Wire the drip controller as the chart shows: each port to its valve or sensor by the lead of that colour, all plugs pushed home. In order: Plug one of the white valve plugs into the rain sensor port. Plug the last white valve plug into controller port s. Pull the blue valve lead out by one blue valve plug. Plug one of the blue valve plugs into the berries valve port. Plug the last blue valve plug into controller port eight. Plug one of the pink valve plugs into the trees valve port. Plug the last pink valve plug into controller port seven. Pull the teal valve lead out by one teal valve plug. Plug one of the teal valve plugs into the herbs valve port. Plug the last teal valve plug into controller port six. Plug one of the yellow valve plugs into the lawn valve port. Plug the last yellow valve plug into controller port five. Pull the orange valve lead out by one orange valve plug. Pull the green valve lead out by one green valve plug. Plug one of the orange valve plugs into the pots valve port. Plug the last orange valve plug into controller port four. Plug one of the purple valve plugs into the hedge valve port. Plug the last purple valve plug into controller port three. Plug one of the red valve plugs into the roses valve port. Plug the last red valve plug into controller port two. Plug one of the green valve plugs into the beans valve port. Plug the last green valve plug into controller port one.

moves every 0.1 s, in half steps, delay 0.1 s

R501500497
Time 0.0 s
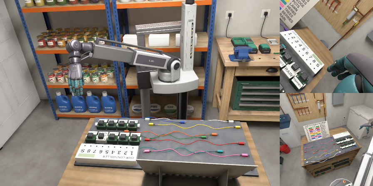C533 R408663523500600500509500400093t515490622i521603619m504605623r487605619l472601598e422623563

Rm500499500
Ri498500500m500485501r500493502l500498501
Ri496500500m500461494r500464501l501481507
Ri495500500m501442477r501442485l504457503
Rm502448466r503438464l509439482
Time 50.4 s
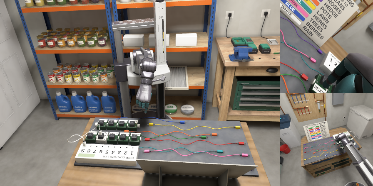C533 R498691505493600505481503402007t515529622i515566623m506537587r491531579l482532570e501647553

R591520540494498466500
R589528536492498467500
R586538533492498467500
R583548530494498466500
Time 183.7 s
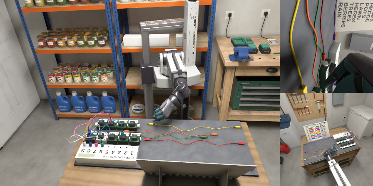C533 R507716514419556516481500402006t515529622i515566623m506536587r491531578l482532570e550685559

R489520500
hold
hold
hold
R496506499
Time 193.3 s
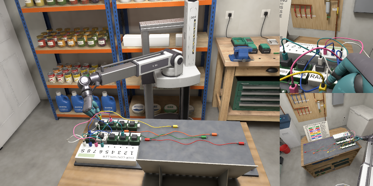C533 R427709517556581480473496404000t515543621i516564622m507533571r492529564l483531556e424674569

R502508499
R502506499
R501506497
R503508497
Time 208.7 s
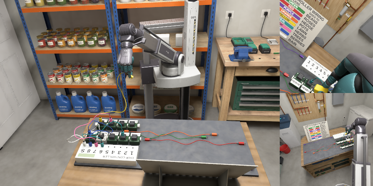C533 R474645522500600503481503402000t518540622i516561622m507532570r493529564l483531557e489609565

R399474521506502521500
R399478519506502521500
R396480518503502520500t503532481
R395484516503500520500
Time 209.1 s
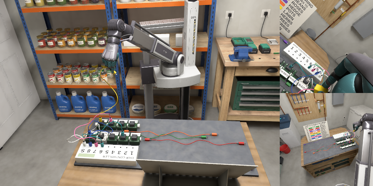C533 R452639527486599507479504402000t518540622i516561622m507532570r493529564l483531557e476603567

R395488515506500521500
R394494513506502521500
R393500511504502522500
R394508506504502522500
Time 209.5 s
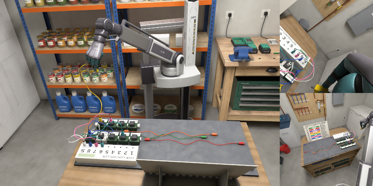C533 R429637530472596510478503402000t517540622i516562622m507532570r493529564l483531557e462600568

R396516499506502521500
R397526492506502521500
R405538477504502522500
R417550458504502522500
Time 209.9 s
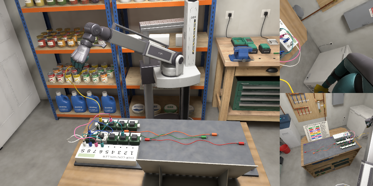C533 R406641530459590513477504403000t517540622i516562622m507532570r493529564l483531557e448604566

R435560438504500522500
R453566423504500522500
R471568413504502522500
R488570407504502522500
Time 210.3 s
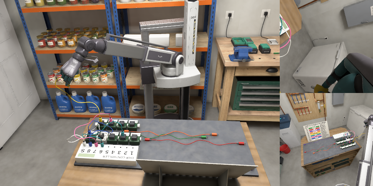C533 R392653517446583516475503403000t517540622i516562622m507532570r493529564l483531557e440616555

R498570405504500522500
R508568404503500520500i507466484
R516568403503500520500t503531482
R527568405504500522500
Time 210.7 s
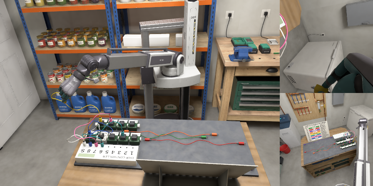C533 R391665501436575519474503403000t518540622i516562622m507532570r493529564l483531557e443632537

R540568411504500522500
R553564417503500520500
R566560423502500518500
R576554428502500516500t501525487i505473490l500501500
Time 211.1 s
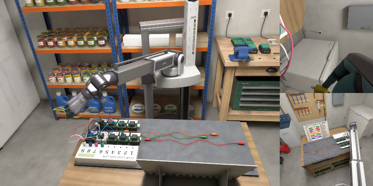C533 R399680481425563522473501404000t517540622i516561622m507532570r493529564l483531557e454648520

R586546437502500510500t499517492i503482494m500500499r499500498l500500499
R594536449
R601530462501500502500t501520491i504477492l501500500
R605528473t503524488i505473490l501500501
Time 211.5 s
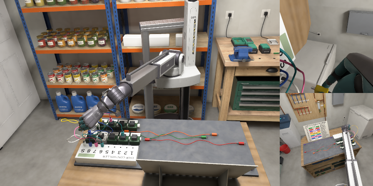C533 R418689469421558522473500404000t516540622i516562622m507533570r492529563l483531555e471659508

R605534479t504527486i506470488
R604540482t504531483i506467486
R587552488t505532481i507466484
R562566495
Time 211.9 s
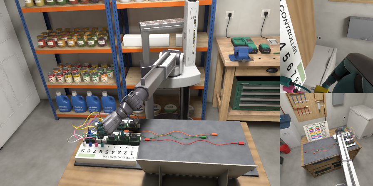C533 R439696465421557522473500404000t516540622i516561622m507532569r492529563l483531556e491666505

R536568500
R517552500
R503532503
Rt504526487i505474490
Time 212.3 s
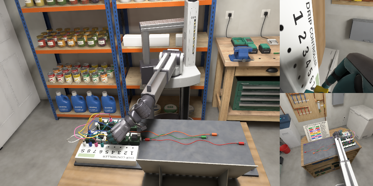C533 R446709465421557522473500404000t516540622i516561622m507532569r492529563l483531556e499677505

Rt503517492i503482494l501500500
R500500500t502514494i502486496
Rl500500501
hold
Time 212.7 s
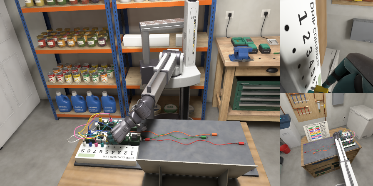C533 R446710466421557522473500404000t516539622i516562622m507532569r492529563l483531555e499679506

hold
R500506500
R500510500
R500510500
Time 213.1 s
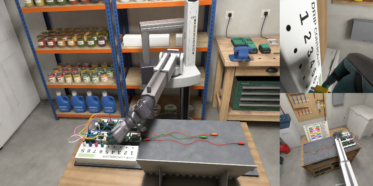C533 R446710466421557522473500404000t516539622i516562622m507532569r492529563l483531556e499679506

R500508500
R502508499
R500508500
R500506500
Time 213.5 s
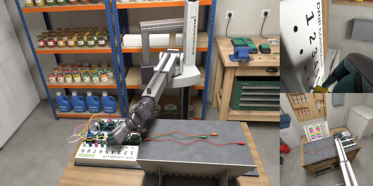C533 R446712466421557523473500404000t516539622i516562622m507532569r492529563l483531556e499681506

R500508500
R500508500t503517493i503481494l501500501
R498508501t504520491i504477492
Rt504523489i505474490
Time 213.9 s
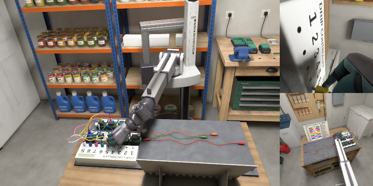C533 R446713466421557522473500404000t516540622i516562622m507532569r492529563l483531556e499682506

Rt505527486i506470488
Rt505530483i506467485
Rt506531482i507466484
hold
R498508501
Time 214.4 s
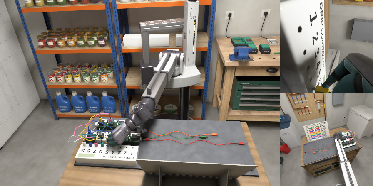C533 R446713466421557522473500404000t516540621i516561622m507532569r492529563l483531556e499682506

R498512501
R498514501
R496514501
R496514501
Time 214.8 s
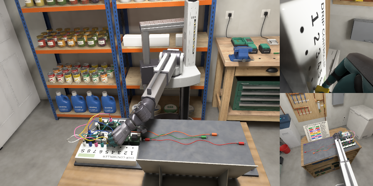C533 R446714466421557522473500404000t516540621i516561622m507532569r492529563l483531556e499683506

R496516501
R496518501
R497520503
R495520504
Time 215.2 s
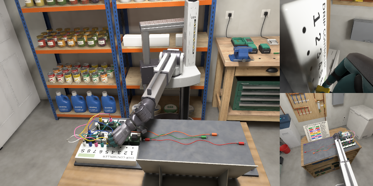C533 R446715466421557522473499404000t515541621i516562622m507532569r492529563l483531556e499683506

R494516502
Rt507529484i507465485
hold
R496512501
R496508501t508529484i508464484
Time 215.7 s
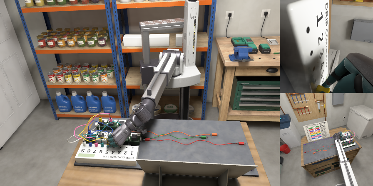C533 R446715466421557522473499404000t515541621i516563622m507532569r492529563l483531556e499684506

R496506501
hold
R496508501
hold
Rt505523489i505472490
R498504501t502508497i502490498r500500499
R497502499t500499500i500501500r500500499l501500500
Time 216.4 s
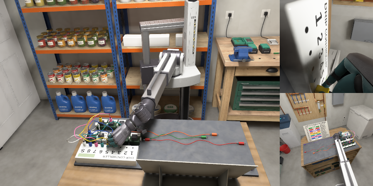C533 R446715466421557522473500404000t516541621i516562622m507532569r492529563l483531556e499684506

R498502501r499500500l500500499
Rt500500499i499501500r499500500l499500500
R499502498t500500499i499501500r499500500l500500501
Rt500498499i499502500r501500500l500500501
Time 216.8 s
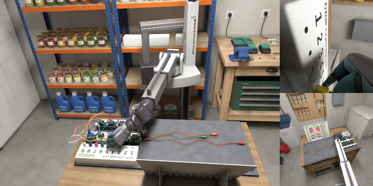C533 R446715466421557522473500404000t516539622i515564623m507532569r491529564l482531555e499683506

R499500496t500491500i499506500m500500504r501500503l501500504
R499500496t500489500i500505500m500501507r500499506l501500508
R499500496t500492501i500502500m499502512r499501509l500501510
Ri500499500m500502508r499502507l500500505
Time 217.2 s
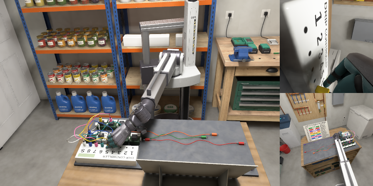C533 R446715466421557522473500404001t515534621i515568623m507532571r492529565l482531558e499683506

Rt500500501i500498500m500501504r500501504l500500505
Ri500498500m500501503r500501503l500500505
R502498499t500502500m499502506r500502504l500502506
R508482497t500503499i500498500l500502504
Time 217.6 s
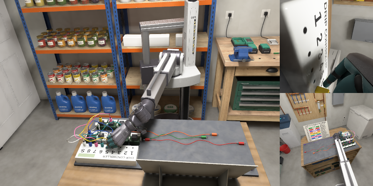C533 R446715465421557522473500404008t515528622i515567623m507534581r492530575l482531566e499683505

R516462496t500510497i501491498m500501502r500500499l501501501
R532436495t499500500i500499500m500501502r500500501l500500501
R550418497499500498500t500498501l500500501
R573422501499500492500r500500501
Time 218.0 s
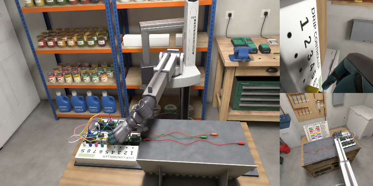C533 R449708465421557522473500404000t515534620i516561622m506536586r492531577l482532569e501677505

R589438511498500484500
R599456515495498474500t500499500
R602468518493498469500
R606478522494498466500
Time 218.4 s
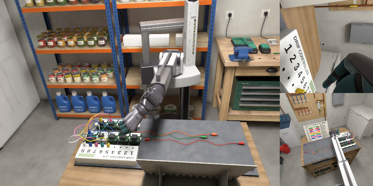C533 R467694467428566520474501404006t515530622i515566623m506537587r491531579l482532570e514662508

R604484524493498464500
R604490524493498464500
R604494524493498464500
R606496523493498464500
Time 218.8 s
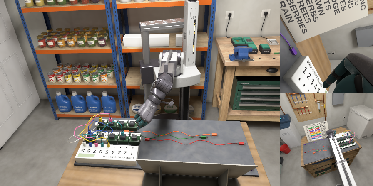C533 R490691472446582516476502403007t515530622i515566623m506537587r491531579l482532570e525652516

R605498526493498462500
R605500526493498462500
R602500525493498464500
R604502524493498464500
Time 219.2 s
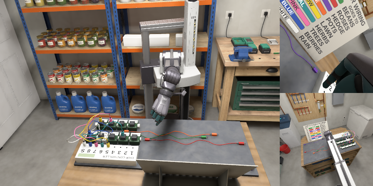C533 R510691477465593511478503402007t515530622i515566623m506537587r491531579l482532570e534648524

R604502524493498462500
R604506524493498462500
R604512522493498464500
R603520520493498464500
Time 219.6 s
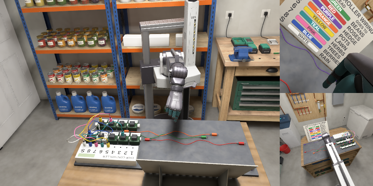C533 R536691483492600505481503402007t515530622i515566623m506537587r491531579l482532570e542647532

R602528518493498462500
R598538518493498462500
R595550515493496462500
R584566510493496464500
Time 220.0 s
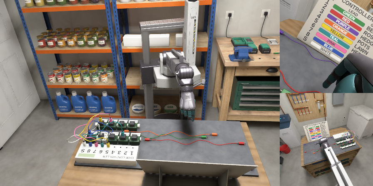C533 R558696487517599500483503401007t515530622i515566623m506537587r491531579l482532570e550654539

R573578503493498464500
R557584499491498463500
R541584496491498463500
R526568495493500469500
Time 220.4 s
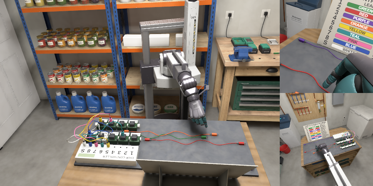C533 R575711488541591496486501401007t515530622i515566623m506537587r491531579l482532570e554670543

R514546497496500476500
R504524499
R499510498
R499502498499500498500
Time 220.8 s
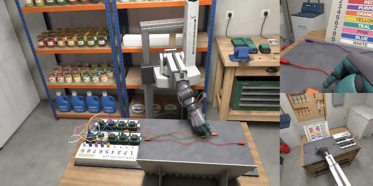C533 R580721488556583493487500401007t515530622i515566623m506537587r491531579l482532570e551683545

hold
hold
R505504496
R511506496
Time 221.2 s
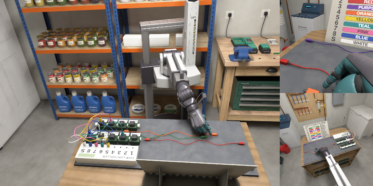C533 R580721488557582493487500401007t515530622i515566623m506537587r491531579l482532570e551683545

R515510495
R515512495
R514516493
R511518496
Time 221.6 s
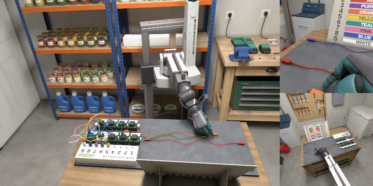C533 R583723487557582493487500401007t515530622i515566623m506537587r491531579l482532570e554685544

R508516497
R504510499
R499506498
hold
